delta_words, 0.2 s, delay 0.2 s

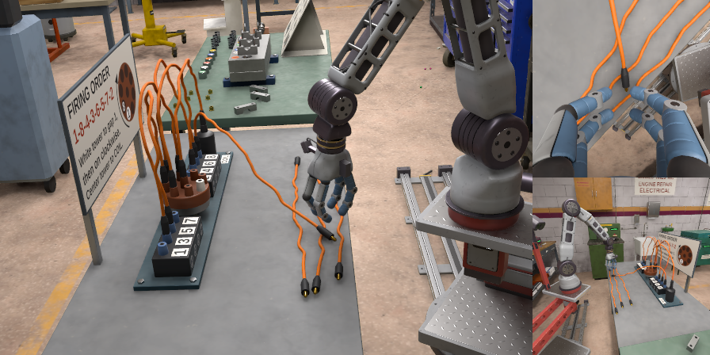R 85 687 1248, -5 100 7, 80 0 60, 25, tips 18 -20 146, 18 20 146, -18 20 146, -18 -20 146. Base. Camera 773, -3 43 90, 100 8 0

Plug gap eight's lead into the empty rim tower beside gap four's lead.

R left 10 down 37 away 20 tipaway 11 ccw 16 open 1t500500500i500500500m500501500r500499500 B500500500
